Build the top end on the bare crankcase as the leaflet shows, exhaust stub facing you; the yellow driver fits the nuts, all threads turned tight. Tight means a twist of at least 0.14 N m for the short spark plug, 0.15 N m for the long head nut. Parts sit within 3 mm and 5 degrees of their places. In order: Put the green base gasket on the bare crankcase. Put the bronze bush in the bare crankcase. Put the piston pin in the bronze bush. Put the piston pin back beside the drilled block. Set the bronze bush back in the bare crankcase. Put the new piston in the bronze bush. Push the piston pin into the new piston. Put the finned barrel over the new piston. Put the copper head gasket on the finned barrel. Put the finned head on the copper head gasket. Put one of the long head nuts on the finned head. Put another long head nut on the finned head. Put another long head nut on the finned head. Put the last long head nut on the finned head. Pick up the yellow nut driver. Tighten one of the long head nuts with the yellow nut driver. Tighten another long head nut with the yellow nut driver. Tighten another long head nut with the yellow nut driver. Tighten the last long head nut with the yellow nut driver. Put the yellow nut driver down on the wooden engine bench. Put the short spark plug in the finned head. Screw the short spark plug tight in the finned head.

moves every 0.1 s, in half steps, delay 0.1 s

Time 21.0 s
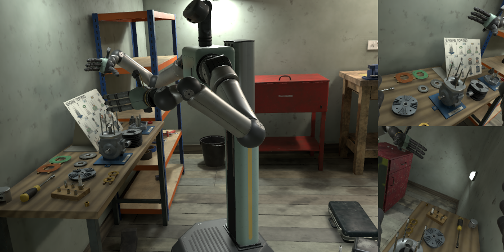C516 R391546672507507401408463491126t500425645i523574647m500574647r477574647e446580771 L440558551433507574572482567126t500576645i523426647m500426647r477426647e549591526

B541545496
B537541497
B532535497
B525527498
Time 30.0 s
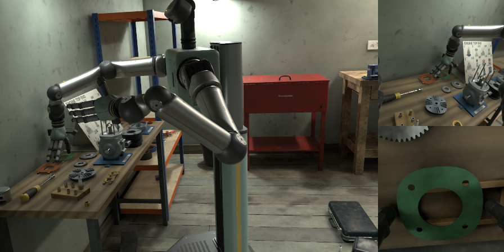C516 R340645655500600499486499401105t500438645i523600631m500560647r477599632e399547693 L424558525434507575573482566126t500576645i523426647m500426647r477426647e532591499

Ri500503497
hold
R501498504r500501499
hold
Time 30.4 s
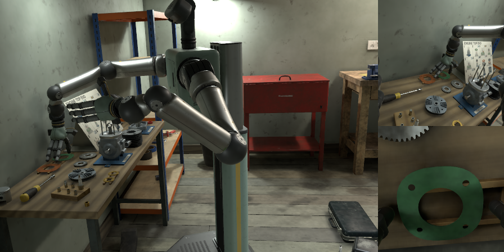C516 R340645655500600499486499401107t500437645i523600631m500562647r477602629e399547693 L424558525434507575573482566126t500576645i523426647m500426647r477426647e532591499

hold
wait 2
R502500502
R502504500
R504508501
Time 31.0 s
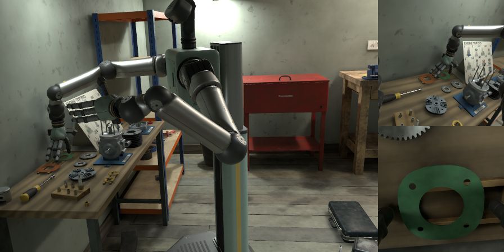C516 R340646655500600499486499401107t500437645i523600631m500562647r477602629e399548692 L424558525434507575573482566126t500576645i523426647m500426647r477426647e532591499

R504508501
R502508502
R502506502
R503498503
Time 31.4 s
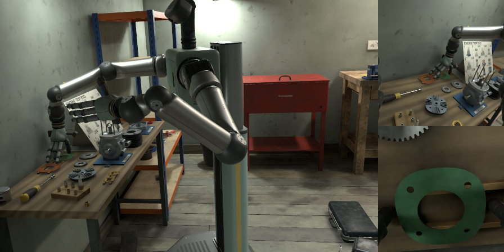C516 R340647655500600500486500401107t500437645i523600631m500562647r477602629e399549692 L424558525434507575573482566126t500576645i523426647m500426647r477426647e532591499

hold
hold
hold
hold
hold
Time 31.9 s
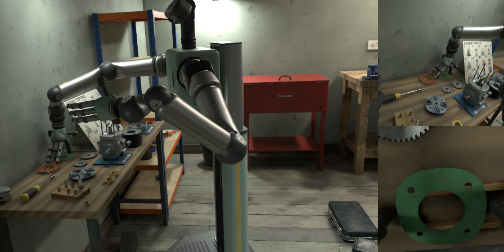C516 R340647655500600499486499401108t500437645i523600631m500562647r477602629e399548692 L424558525434507575573482566126t500576645i523426647m500426647r477426647e532591499

Rt500503500i500503498m500498500
Rt500507500m500494500
R502498502t500510500m500491500
Rt500504500m500496500
Rm500495500
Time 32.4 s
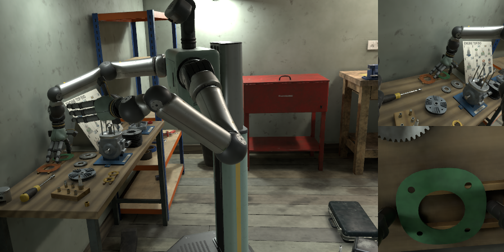C516 R340647655500600499486499401096t500442645i523602629m500556647r477602629e399548692 L424558525434507575573482566126t500576645i523426647m500426647r477426647e532591499

Rt500498501i500499501r500499501
Rt500503501i500494505m500491501r500496504
R502498502498500500500r500494505
Rt500508500i500494505m500491500r500494505
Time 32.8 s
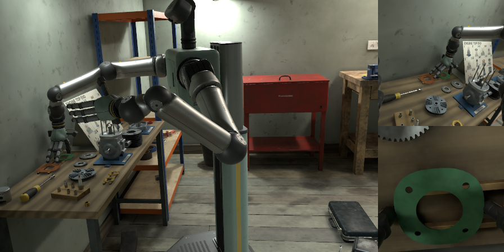C516 R340647655500600499486499401094t500441645i523600632m500553647r477601631e399548692 L424558525434507575573482566126t500576645i523426647m500426647r477426647e532591499

Ri500494505m500492500r500494505
Ri500493505r500494505
R502498500t500507500i500493505m500493500r500493505
R502496500t500502500i500509493m500505500r500506495
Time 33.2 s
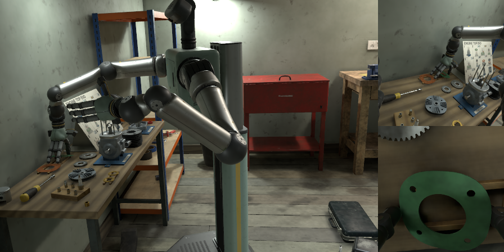C516 R340647655500600499486499401081t500447645i523592638m500546647r477594637e399548692 L424558525434507575573482566126t500576645i523426647m500426647r477426647e532591499

R502492502r500510491
R503492503t500499500
Ri500504496
hold
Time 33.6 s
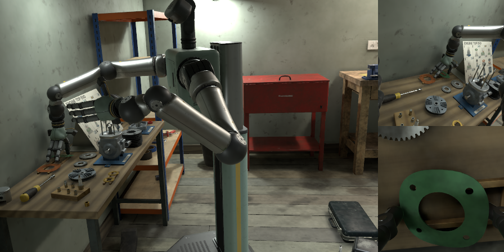C516 R340646655500600499486499401085t500448645i523601630m500550647r477601630e399548693 L424558525434507575573482566126t500576645i523426647m500426647r477426647e532591499

Ri500501499
Rt500496500m500504500
R502496500t500493500m500507500
Rt500490500m500510500
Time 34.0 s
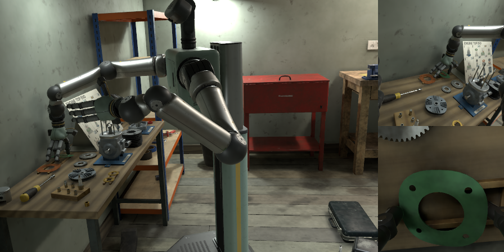C516 R340646655500600499486499401089t500446645i523603629m500553647r477602629e399548693 L424558525434507575573482566126t500576645i523426647m500426647r477426647e532591499

Rt500491500m500508500
R503500503
hold
hold
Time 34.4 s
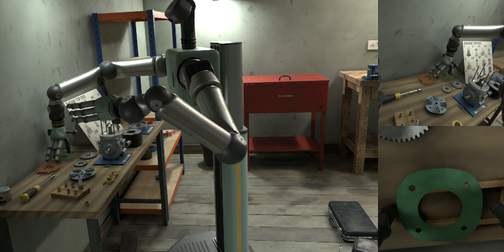C516 R340646655500600499486499401106t500438645i523603629m500561647r477602629e399548693 L424558525434507575573482566126t500576645i523426647m500426647r477426647e532591499

R502498502
hold
hold
hold
R500502502500504500500
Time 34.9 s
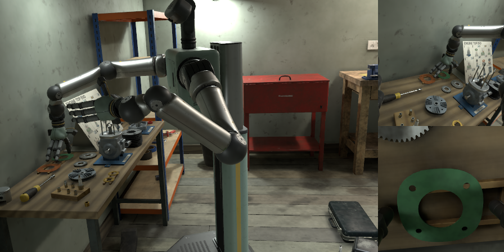C516 R340646655500600499486499401108t500436645i523603629m500562647r477602629e399548693 L424558525434507575573482566126t500576645i523426647m500426647r477426647e532591499

R499502504500508500500
hold
hold
R502500500
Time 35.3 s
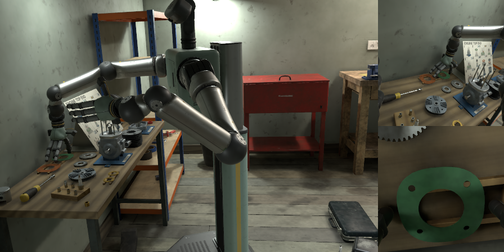C516 R339646655500600499483499402108t500436645i523603629m500562647r477602629e399548692 L424558525434507575573482566126t500576645i523426647m500426647r477426647e532591499

hold
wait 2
R502500502
hold
hold
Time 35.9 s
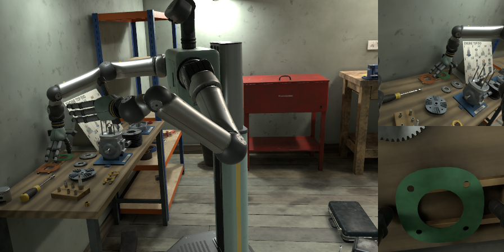C516 R339646655500600499483499402108t500436645i523603629m500562647r477602629e399549692 L424558525434507575573482566126t500576645i523426647m500426647r477426647e532591499

hold
R503500503
R503502503498500502500
R502502502
R502502502
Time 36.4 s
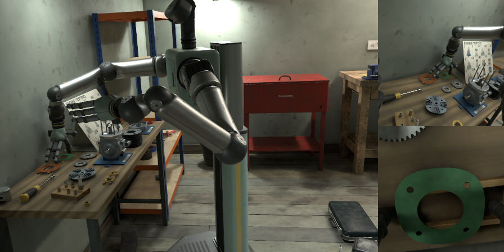C516 R339647655500600498483498402108t500436645i523603629m500562647r477602629e399549693 L424558525434507575573482566126t500576645i523426647m500426647r477426647e532591499

hold
hold
hold
R502502502502500500500
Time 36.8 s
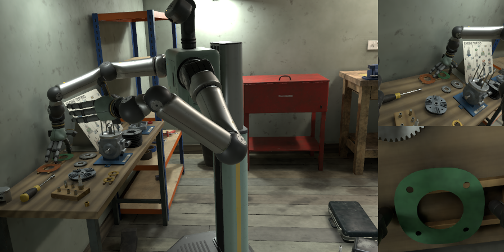C516 R339647655500600498483498402108t500436645i523603629m500562647r477602629e399549692 L424558525434507575573482566126t500576645i523426647m500426647r477426647e532591499

R502504502504500499500
hold
hold
hold
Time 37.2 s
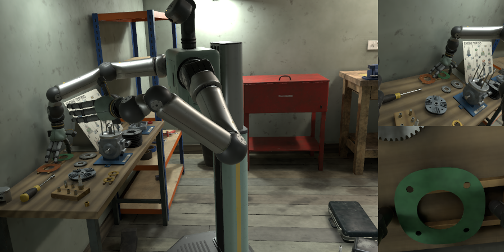C516 R339647655500600500483500402108t500436645i523603629m500562647r477602629e399549691 L424558525434507575573482566126t500576645i523426647m500426647r477426647e532591499

R503500503
R503498503498500502500m500501500
hold
R502496502496500501500
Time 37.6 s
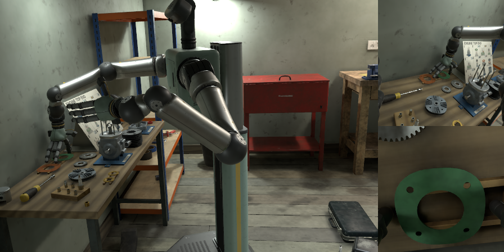C516 R339647655499600499483499402109t500436645i523603629m500562647r477602629e399549692 L424558525434507575573482566126t500576645i523426647m500426647r477426647e532591499

R502496502
hold
hold
R502498502500500500500t500504500m500497500
Rt500507500m500494500
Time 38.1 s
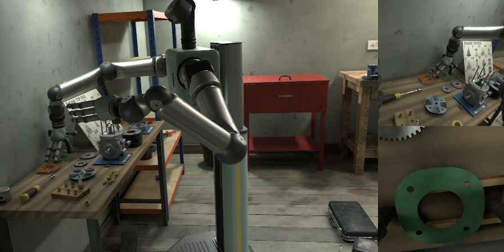C516 R339647655499600498483497402109t500436645i523603629m500562647r477602629e399549693 L424558525434507575573482566126t500576645i523426647m500426647r477426647e532591499

Rt500510500m500491500
Rt500501500m500498500
Rt500502501i500495504m500496501r500498502
Ri500494505m500496501r500497503
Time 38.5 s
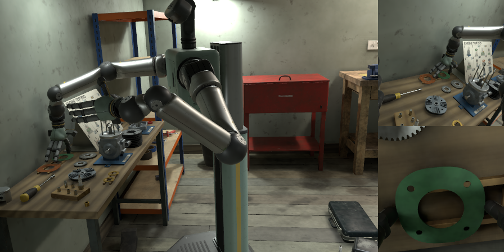C516 R339647655499600498483498402097t500442645i523602629m500557647r477602629e399549693 L424558525434507575573482566126t500576645i523426647m500426647r477426647e532591499

Rt500503500i500494505r500496503
Rt500504500i500494505m500496500r500495504
Ri500494505m500496500r500495504
Ri500495504m500495500
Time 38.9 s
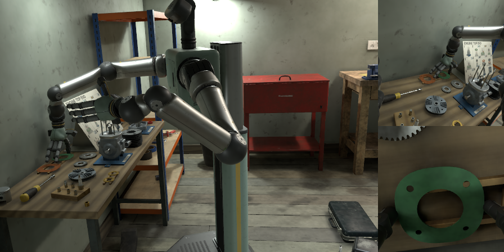C516 R339647655499600498483498402095t500443645i523595635m500555647r477597633e399549693 L424558525434507575573482566126t500576645i523426647m500426647r477426647e532591499

Ri500498501r500496503
Rt500504500i500501499m500494500r500495503
R504498501i500501499r500495503
R504494501i500498501
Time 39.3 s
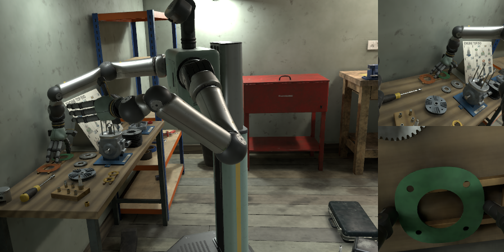C516 R339647655499600498483498402094t500443645i523592637m500555647r477592637e399549693 L424558525434507575573482566126t500576645i523426647m500426647r477426647e532591499

R502488502
R502478502
R503474503i500498501r500499501
R503482503
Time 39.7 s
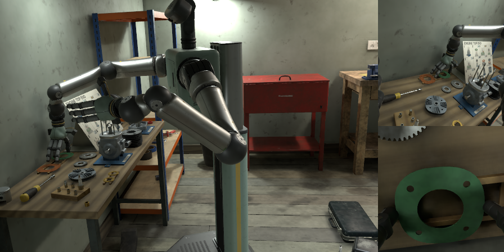C516 R339643655499600498483498402094t500443645i523590639m500555647r477590638e399547695 L424558525434507575573482566126t500576645i523426647m500426647r477426647e532591499

hold
hold
R502482502
R502464500e501476496
